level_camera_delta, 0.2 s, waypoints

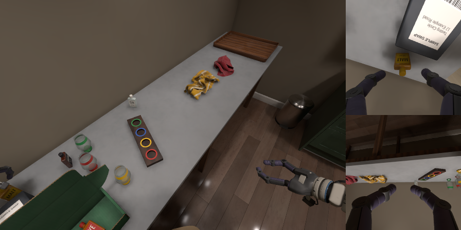R 324 545 247, -48 58 66, -81 0 -59, 26, tips 0 -22 146, 0 21 147. L -622 602 191, -30 95 5, -18 0 -98, 68, tips 0 42 147, 0 -42 147. Base. Head -11 48. Camera 1596, 0 74 67, 100 0 0

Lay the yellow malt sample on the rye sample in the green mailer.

R500500500t500500500i500500499 L500502501500500500501t500500500i500500500 B500500500
